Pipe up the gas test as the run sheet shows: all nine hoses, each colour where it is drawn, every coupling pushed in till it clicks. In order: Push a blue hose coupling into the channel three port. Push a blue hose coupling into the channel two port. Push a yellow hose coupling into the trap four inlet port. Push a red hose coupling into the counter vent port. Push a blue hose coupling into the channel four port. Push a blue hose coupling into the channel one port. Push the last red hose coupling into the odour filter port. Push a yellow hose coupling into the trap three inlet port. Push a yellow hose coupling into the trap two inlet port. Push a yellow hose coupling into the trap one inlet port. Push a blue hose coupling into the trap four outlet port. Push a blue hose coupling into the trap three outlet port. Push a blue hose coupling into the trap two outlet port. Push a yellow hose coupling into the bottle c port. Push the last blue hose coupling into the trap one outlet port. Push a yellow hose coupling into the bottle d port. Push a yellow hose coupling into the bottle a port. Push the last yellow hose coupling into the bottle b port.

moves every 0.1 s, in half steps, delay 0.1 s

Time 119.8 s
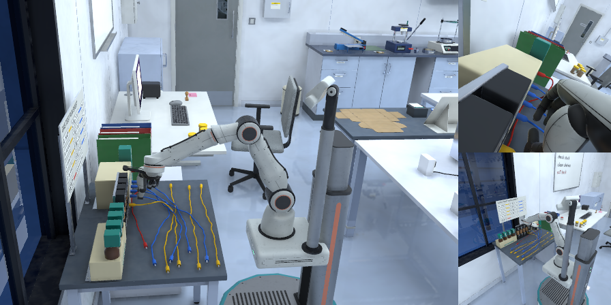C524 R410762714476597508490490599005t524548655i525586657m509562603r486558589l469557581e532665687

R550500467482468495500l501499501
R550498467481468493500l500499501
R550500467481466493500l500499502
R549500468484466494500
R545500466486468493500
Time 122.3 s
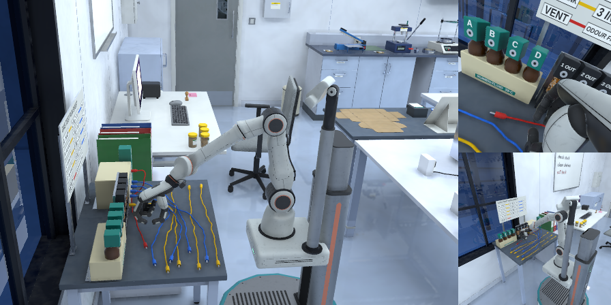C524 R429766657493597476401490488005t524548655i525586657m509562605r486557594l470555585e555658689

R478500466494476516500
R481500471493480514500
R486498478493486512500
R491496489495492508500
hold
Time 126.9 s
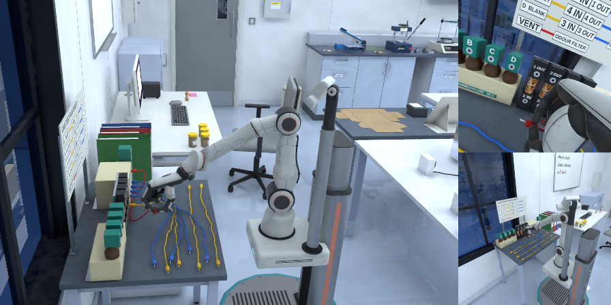C524 R434757672480595475402481506000t525552655i527579657m509562598r486559587l469557579e571656691

R512464595504530495500t501512494i502489493m500500499r499500499
R509464602501534494500
R507464605501536494500t500513494i501487493m500500499r500501499l500501499
R500468607503538493500
R495472606503538493500t501514493i502487492m500500498r500501498
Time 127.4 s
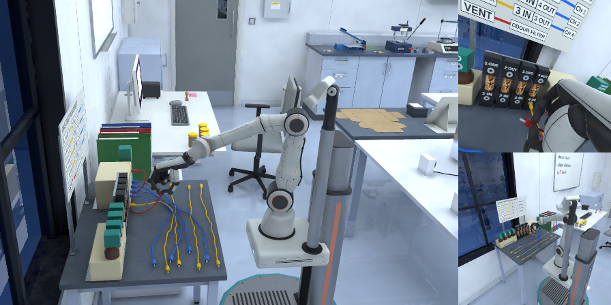C524 R437748697478595480407485535000t525552655i527579657m509562596r486558586l470557577e580657689

R491476604501538494500
R489478600501538494500t502515492i503485491l501500499
R485484598501538494500
R479486597501538494500t501516492i502484491m500501499r500500499
R476490595499538496500t502517491i503484490l500500499
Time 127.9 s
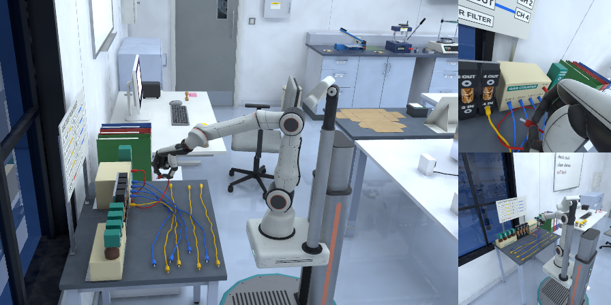C524 R434742724477596486424491564000t525552655i526579657m509562594r486559584l470558576e574657690

R472494592499538496500
R471498591499538496500t502518491i503483490m500500499r499501499l500501499
R470498589501540497500
R468498590501540497500t502519490i498482489m500500499r500501498
R467498586501538497500
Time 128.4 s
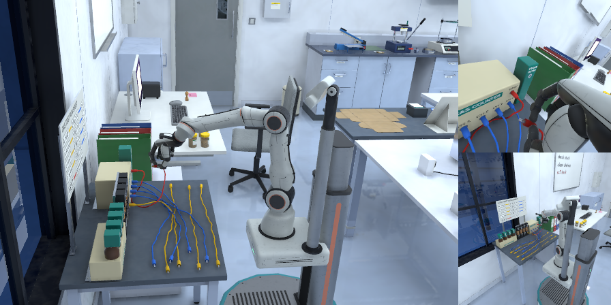C524 R427741748477597490450497587000t525552655i534577657m510563593r485560583l469558575e558657695

R467500586499538498500t504520488i498482488m500500499l501500499
R466500587499538498500
R456498572500532500500t504522487i504481487m500500498
R444498553500524500500
R444498527503514501500t504523487i504480487r499501499l500501499
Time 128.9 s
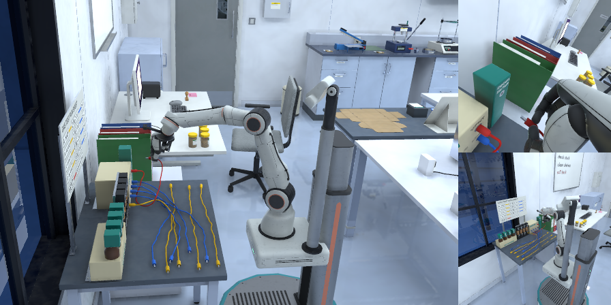C524 R417742770477597494481501598000t525552655i527578657m510563591r486560581l469559574e538663703

R453498509
R472496501503502501500t504524486i504479486m500501499r500501498
hold
hold
R502496499t504521488i503481488m500500499l500500499
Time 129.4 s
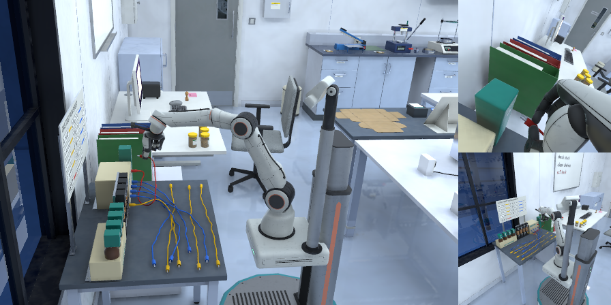C524 R407742774477597496488501599000t524552655i527578657m510564589r486561580l469560573e527669707

R501498497501500502500t503516491i502485491m500501498r499501498l500501498
Rt503512494i501489494m500501497
Rt503512493m500500499
Rt503511494i502491495m500499501l501499500
R503498501r500500501l501499501
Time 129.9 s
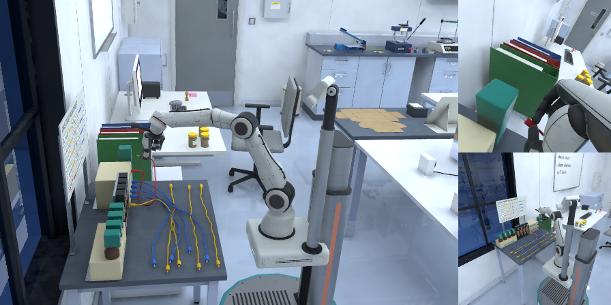C524 R407742774476597497488500599000t525552655i526578657m510565587r485562578l468561571e527669706

Rt502512494
hold
hold
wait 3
R497496499501496497500
R494494499502494492500
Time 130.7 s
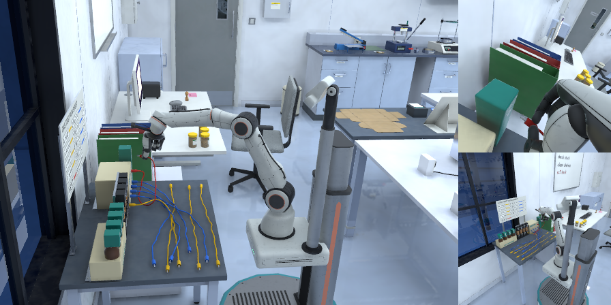C524 R407742774476597497488500599000t525552655i526578657m510564588r486562579l468560572e527669707

R492494498502492489500
R492494498502492489500
R492496498502492489500
R490494499502492489500
R490494499502494492500
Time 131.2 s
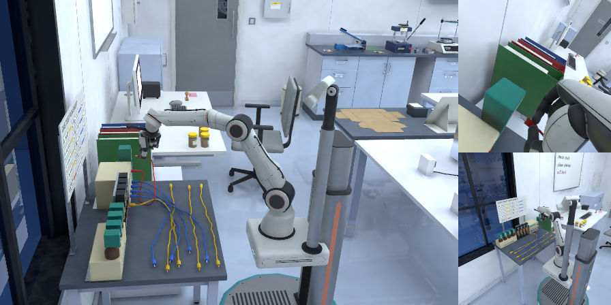C524 R405741774487599497480500598000t525552655i526578657m510564588r486562579l468560572e522672708

R487494499502494492500
R486496497
R484498498
R484498498t502513493i501490494m500500501
R486498497t502515492i502487493
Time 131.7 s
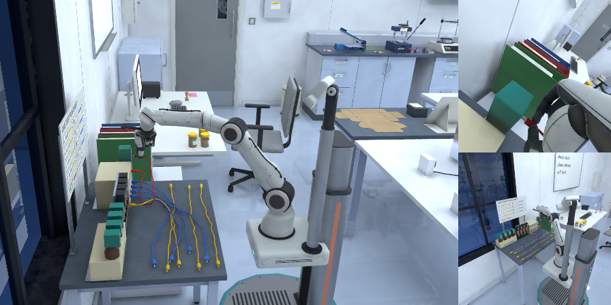C524 R401740774492600498477500597000t525552655i526578657m510564588r486562579l468560572e517677709

R493498497t503512494i502491495
Rt503513493i502490494
R499498498t504515492i503487493
Rt504518490i503485491
Rt504520489i503483490
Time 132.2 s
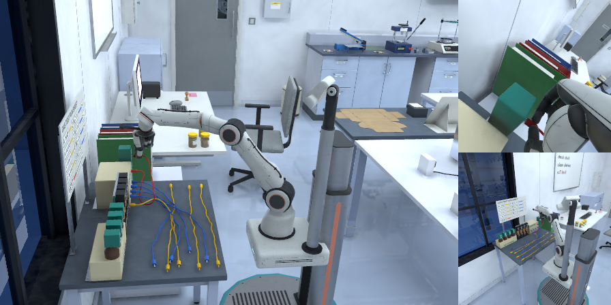C524 R399741773492600498477500597000t525552655i527578657m510564589r486562579l468560572e515678709

Rt504522487i503481488
Rt505524486i504479486
hold
hold
hold
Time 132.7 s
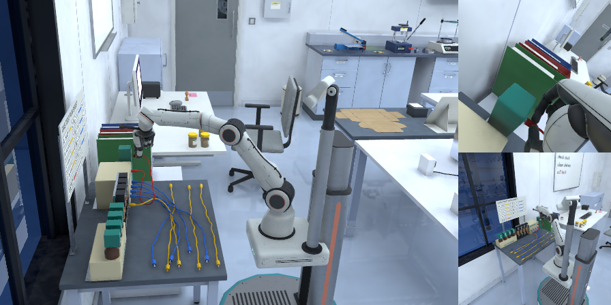C524 R399740774492600498478501597000t524552655i527579657m510564589r486562579l468560572e515678709

hold
R495498496500510500500
R490498495500522500500
R484498494500526500500
R482498495500526500500
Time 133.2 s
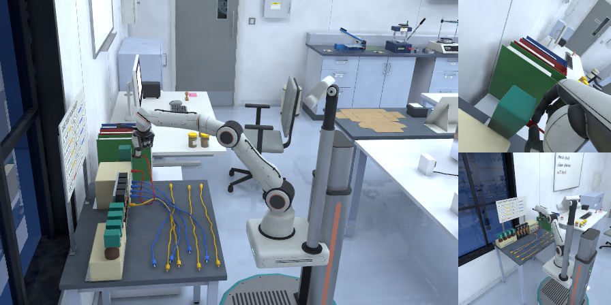C524 R398740773492600498488501599000t524552655i527579657m510564589r486562579l468560572e512681709

R481498493502520499500t505523487i504478485
R480498494502512499500
R480498494
R480498494
hold
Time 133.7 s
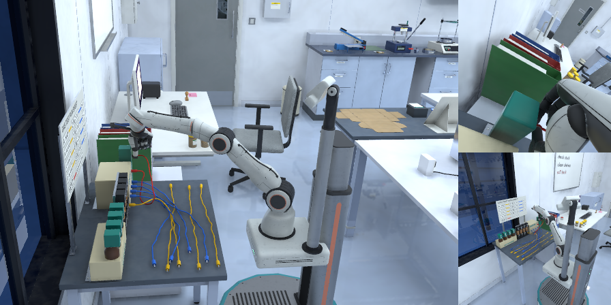C524 R395741773492600500501500600000t517554654i526579658m510564589r486562579l468560572e504689710

R491498497
hold
hold
R497498499t505511494i502488493
R502496499t500499500i500499500
R504496499i500501500
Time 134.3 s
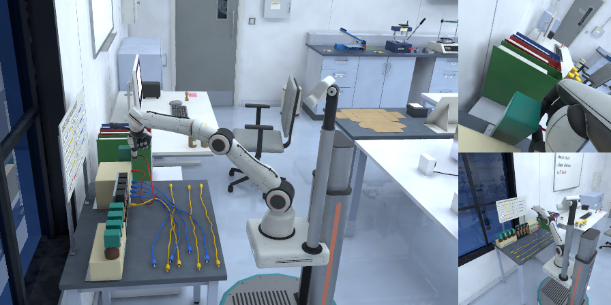C524 R395741773491600500501500600000t517553654i526579658m510564589r486562579l468560572e503690710

R504494499t500499500i500502500
R507486500t500498500i500502500
R514478500500502500500t500497500i499503500
R532472498500508500500t503495500i499506499m500498506r500498505l501498505
R548476493501516502500t505497500m500499508l500499505
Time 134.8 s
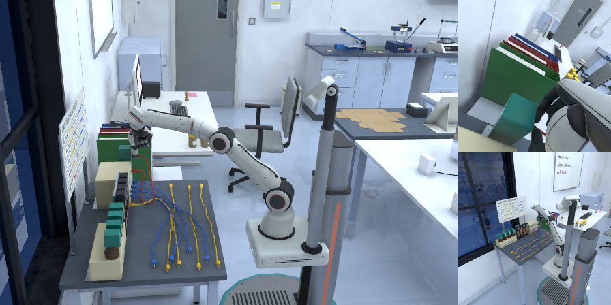C524 R397737773492600500502500600002t517550654i525583658m510564589r486561579l468560572e504688710

R562494489499528503500t506499500i500502499m499500508r500497509l501497508
R568516484499534503500m499500509r500499506l501499505
R573528484501538502500m500500503r500501505l501500502
R573526484501538502500m500500503r500500503l501500502
R573528484500538500500t501500501m500500503r500500503l500500502
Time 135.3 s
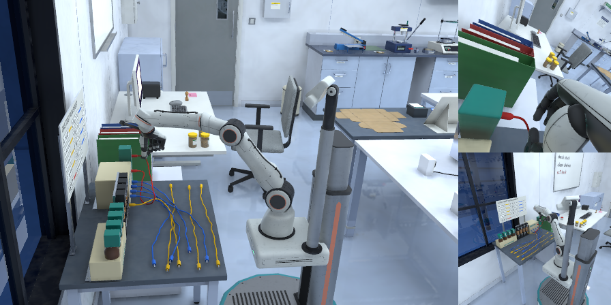C524 R413739769488599503530500595006t523548654i525586657m509562601r486559590l469557580e515677706

R573528484502536499500r500499502l500500502
R572530482502538499500t501500500m500500503r500499502l500499502
R572528482501538502500
R572528482501538502500r500499501l501499501
R573528484502538499500l501500501
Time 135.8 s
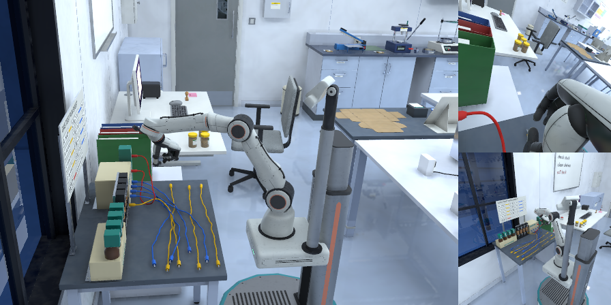C524 R432747765486599509561501579005t524548655i525586657m509562605r486557593l469556584e523671703

R571530485502538499500
R571528485502538499500
R573528484502538499500
R572528482502538499500
R570528483502538499500
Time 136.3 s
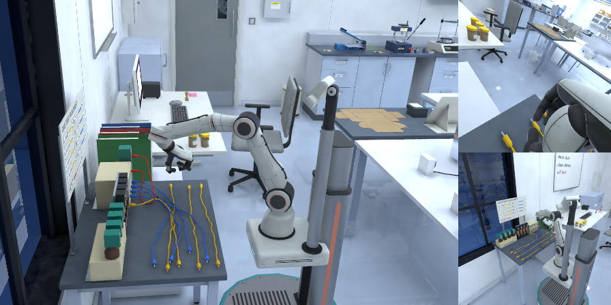C524 R452755761489598516585501553005t524548654i525586657m509562605r486557594l470556585e529667702

R571528485502538499500
R571530485502538499500
R571530485503538498500
R567526485503538498500
R562526486502534499500
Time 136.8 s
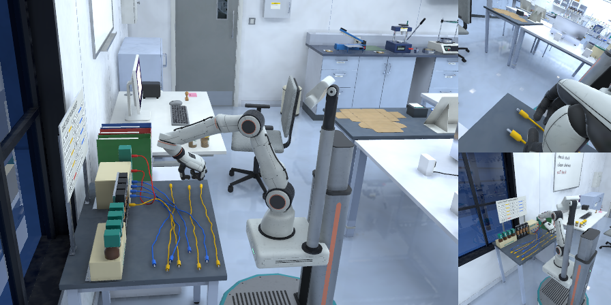C524 R471763757495597522598500521005t525548654i525586657m509562605r486557594l470556585e534665702

R550520489502526499500
R536512493502518499500
R518506495499510498500
hold
hold
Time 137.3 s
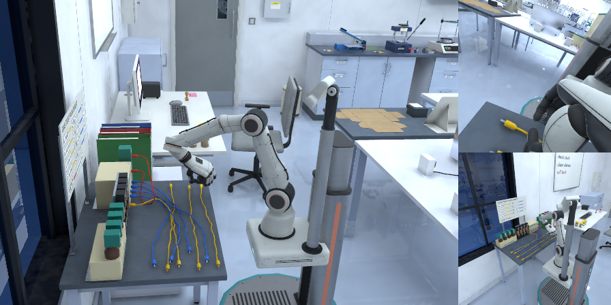C524 R480767755499597524600500503005t525548654i525586657m509562605r486557594l470556585e537664702

hold
R503508515
R501520531
R502530544
R501532545
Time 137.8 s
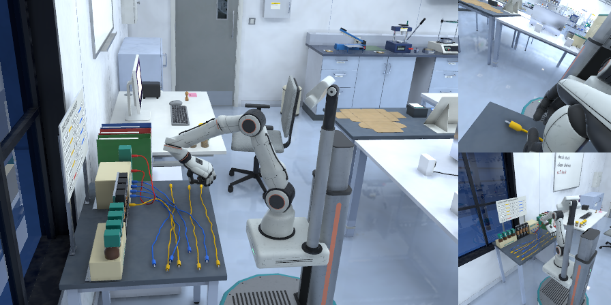C524 R480770760500597524600500502005t524548654i525586657m509562605r486557594l470556585e535665704

R501532535
R500532519
R502526506
R503520501
R502510499
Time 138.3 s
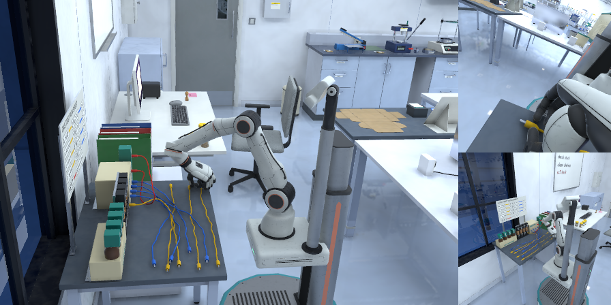C524 R480779766500597524600500502005t525548654i525586657m509562605r486557594l470556585e530668708

hold
hold
hold
hold
Rt500502501i500498501
Rt499504501i500495501
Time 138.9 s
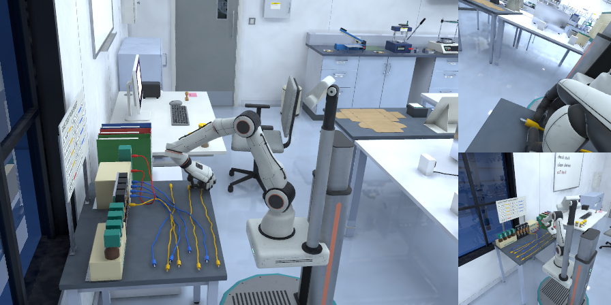C524 R481780766499597524600500502005t525548654i525586656m509562605r486557594l470556585e530668708

Ri500495500
Rt500503500i501495500
Rt501502498i501496498m500500499r500500499l500500499
Rt501511494i502488493m500500496r500501496l500500497
Rt503519489i504481488m500499495r500500496l501501496
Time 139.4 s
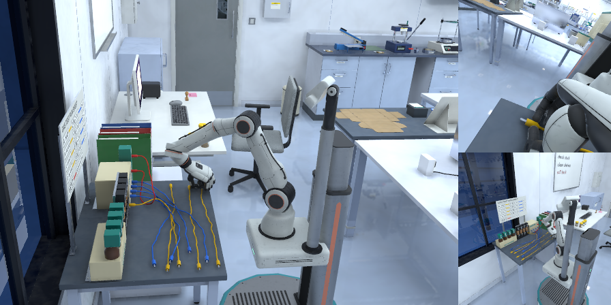C524 R480780766499597524600500502000t525551654i526582657m509562605r486557594l470556584e530668708

Rt503521489i504480488m500500495r500500496l501501496
R502494499t502517492i503483491m500500495r500500496l501501496
R499478498t501513495i502487494m500500496r500500496l501501497
R492462495500498500500t501508497i502491496m500500496r500501496l500501497
R469452485502488499500m500500496r500501496l500501497
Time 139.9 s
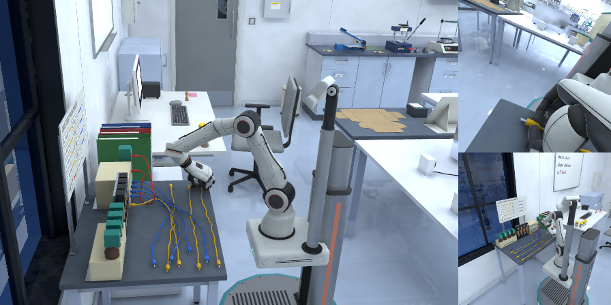C524 R480778766499597524600500503000t525553653i526580656m509562597r486557587l470557578e531668708

R445452471502478499500t501509496i502490494m500500496r500501496l500501497
R427454461501472497500t502512494i502488493m500500496r500501496l500501497
R421456456501468497500t502514493i502486492m500501497l500501497
R419458452502466499500t502517492i503484491m500502498r499502498
R422458450502464499500t503519490i504482489
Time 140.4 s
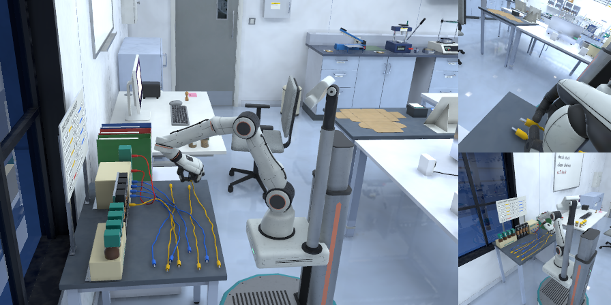C524 R465765758496597523597498523000t525553653i526580656m509562590r486559581l469559573e529668703

R426460448500464500500t503521489i504480488m500501499r499502499
R430460448500464500500
R435462444502464499500t503522489i504479488
R442464444502464499500i504479487
R449464443501462502500
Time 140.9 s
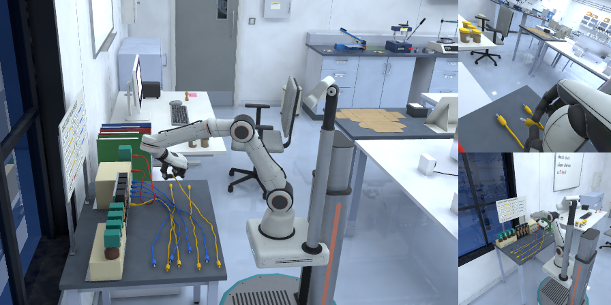C524 R446755746491597522586496551000t525553654i527580656m509564589r485561579l469559572e525669696

R457466442501464502500
R469468437501464502500
R478474433500464500500
R488484434500464500500
R492498436503464501500
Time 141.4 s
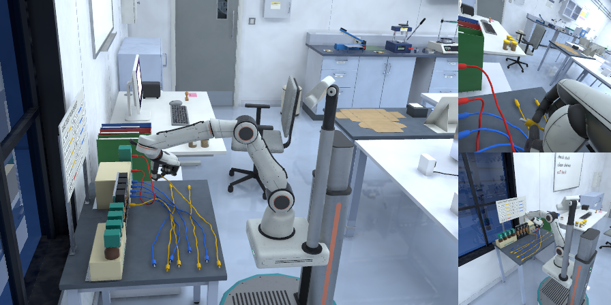C524 R433746727485597519561494579000t524553654i526580657m509564589r485561579l469559572e528667689

R496512438503464501500
R496522438500464500500
R495532441500466500500
R496542443501466502500
R496548443501464502500
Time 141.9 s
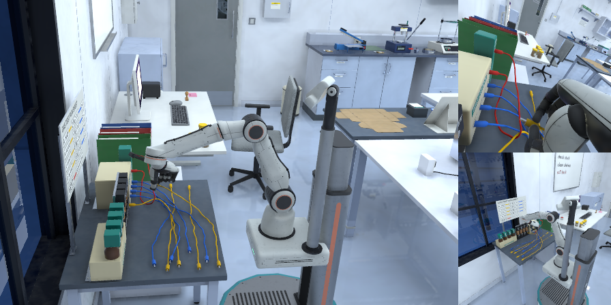C524 R430750712480597516534492594000t524553654i526580657m509564589r485561579l469559572e535664684

R496550446500464500500
R494552447500464500500
R491552446500466500500
R476542451499472503500
R458530465499480503500
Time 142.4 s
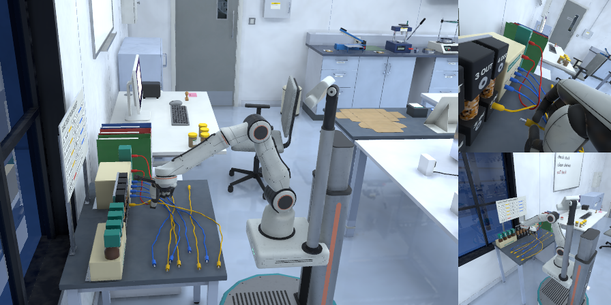C524 R428765694477597510498490599000t524553654i526580657m509564589r485561579l469559572e538663681

R454516480498488501500
R460504490
R477498498
hold
Rt503520489i504480488
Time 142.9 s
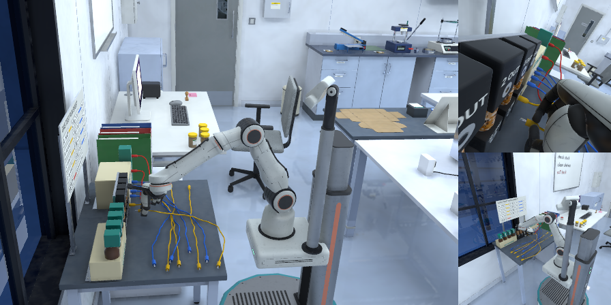C524 R417769688475597507489490599000t524553654i526580657m509564589r485561579l469559572e531666678

Rt503516492i503484491m500501499r500501498l500501499
Rt502512494i502488493m500501497r500502498l500501498
Rt502509496i502490495m500500499l500500499
Rl501499501
R502498503m500499501r500499501
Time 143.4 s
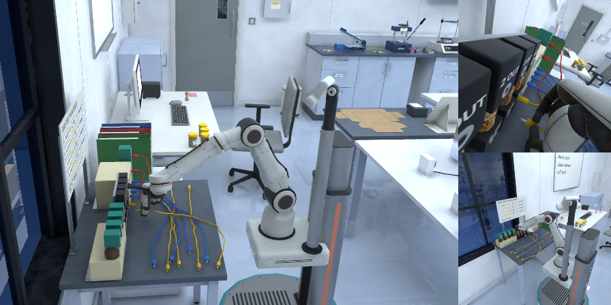C524 R417770688475597507489490599000t525553654i526580657m509565587r486562578l468560570e531666678

hold
hold
hold
R489498498501502497500
R478498495501504494500
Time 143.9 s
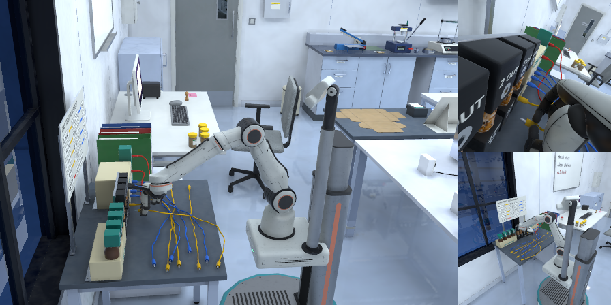C524 R417770689475597507489490599000t525553654i526580657m509564588r486561579l469559572e531666679

R475498497
R480498499500502500500t502512494i502488493m500500501
R483498499500502500500t502515493i503486492
R484498498t502511495i502490494
R486498500t502510496i502490495
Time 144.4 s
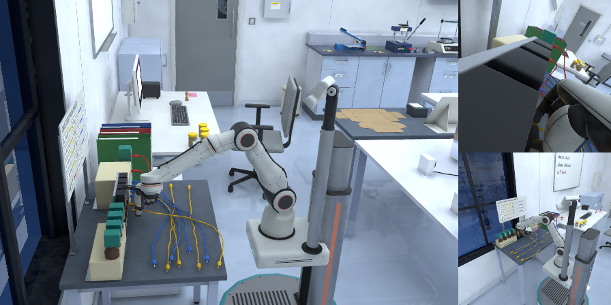C524 R411770688478597508491490599000t525553654i526580657m509564589r486561579l469559572e525670677

R488498500
R493498500
Rt502512494i502488493
Rt503515493i503486492
Rt503517491i503484490
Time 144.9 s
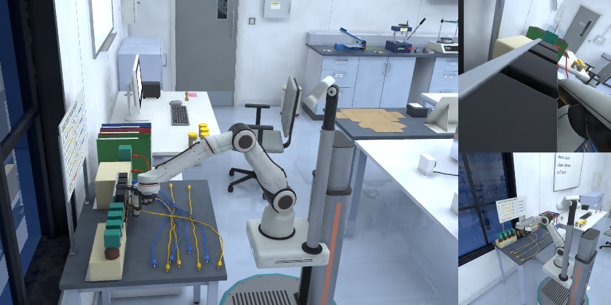C524 R409770687478597508491490599000t524553654i526580657m509564589r486561579l469559572e523671676

Rt504520489i504481488
R494496499500502500500t505522488i505479487
R489496498500506500500
R483496496501510502500
R482496498501512502500t504522488
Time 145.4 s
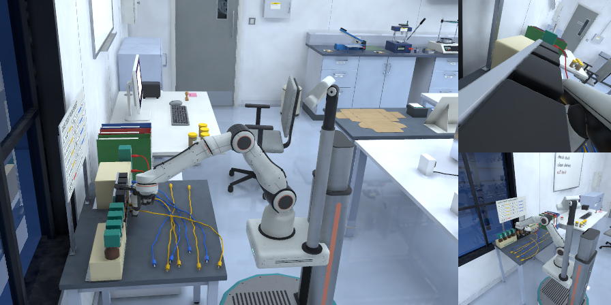C524 R408770687478597509495490599000t524553654i526580657m509564589r486561579l469559572e522672676

R480496499500508500500
R477498498500504500500
R477498498
R480496499
hold
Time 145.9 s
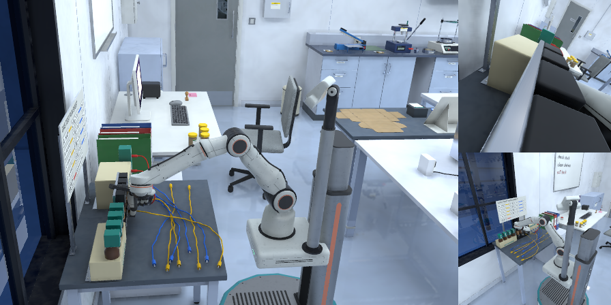C524 R406770687479597511501489599000t520554654i526580657m509564589r486561579l469559572e517676674

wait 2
R490496499500500500500t504511495i502488494
R496498501t501500500i500499500
R500498500t500499500i500501500
R506498501t501498500i500502500
R508498502t501498500i500502500
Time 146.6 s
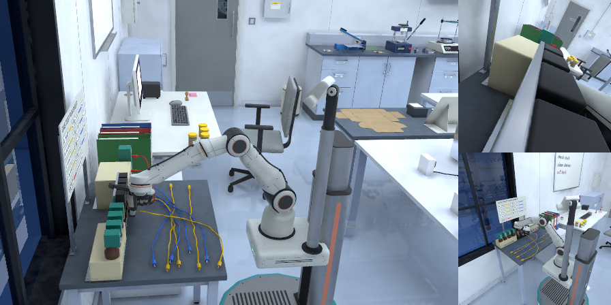C524 R405769687478597510501490599000t518554654i526581658m509564589r486561579l469559572e517676674

R508494502t500497500i500502500
R512480500t502495500i499504499m500498506r500498505l501498505
R520464501500502500500t503496501m500497510l500498504
R535452518498510501500t504498501m500498510r500497509l501498508
R550446537498520501500m499500509r500499506l501499504
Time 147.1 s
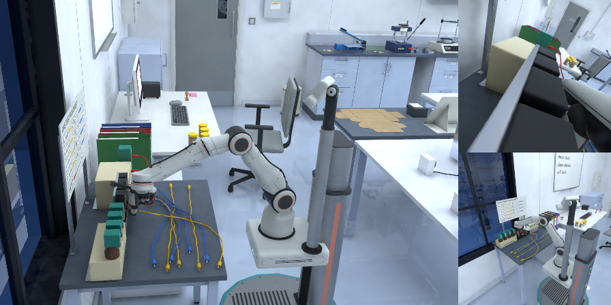C524 R407767687479597511501489599004t520549654i525585657m509562593r486560582l469558575e520673675

R561444553497528499500t502500500i500499500m500500503r500500505
R566446562497534499500m500500503r500500503l500500502
R567448566497538499500m500501503r500500503
R566450569499538498500r500500503l500500502
R564456568499538498500r500499502l501500502
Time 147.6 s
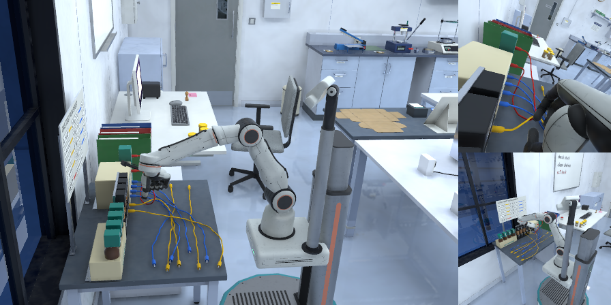C524 R424751700480597513527493596005t524547655i525586657m509561604r486558591l469556581e530666681

R560464566499538498500l501500502
R551474564500538500500r500499501
R545482566500540500500l500499502
R538494566500540500500
R529506562500538500500
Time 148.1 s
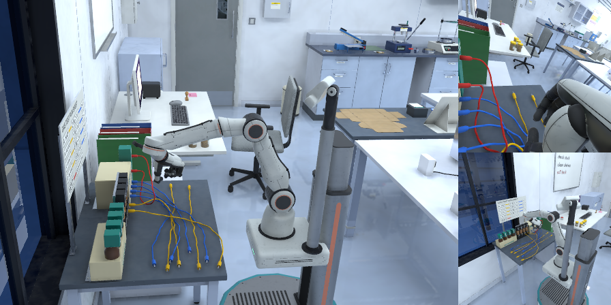C524 R439742718484597518559495581005t524547655i525586657m509562605r486557594l470556584e535664687

R521518562500538500500
R516528561500538500500l501500500
R508538559498536501500
R500548559499536503500
R498554559501536502500
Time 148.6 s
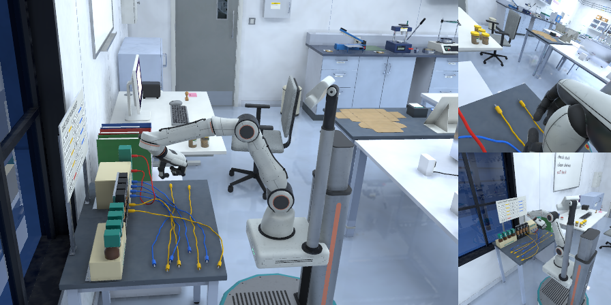C524 R444748735489597521583497555005t524547655i525586657m509562605r486557594l470555585e528667693

R495556555501536502500
R494554554499534503500
R495550551499532503500
R498540542499526503500
R500526529501516504500
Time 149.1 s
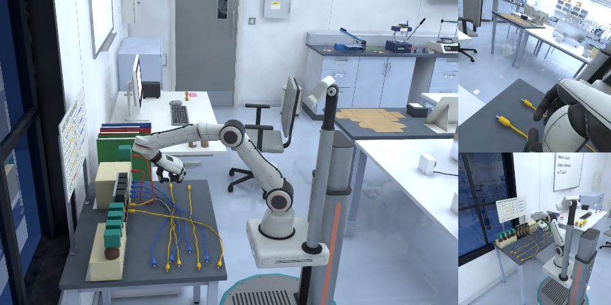C524 R443763750496597523597498524005t524547655i525586657m509562605r486557594l470555585e513678702

R500512512501508502500
R501500502501502502500
R502498499
hold
R501500502
